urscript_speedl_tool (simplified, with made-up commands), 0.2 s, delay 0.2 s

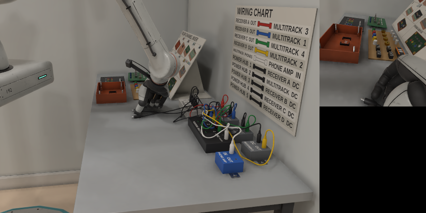R -86 422 1103, -41 91 7, 17 0 99, 4, tips 25 48 155, 25 85 157, 9 62 106, -14 57 94, -30 55 85. Base. Camera 422, 0 34 94, 100 0 0

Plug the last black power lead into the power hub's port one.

speedl(in_tool([0.000, 0.000, 0.000, 0.00, 0.00, 0.00]), a=5)
rq_move(255)
set_thumb([0.000, 0.008, 0.000])
set_index([0.003, -0.011, 0.001])
set_middle([0.000, 0.000, 0.000])
set_ring([0.000, 0.000, 0.000])
set_little([0.000, 0.000, 0.000])
set_base([0.000, 0.000, 0.00])
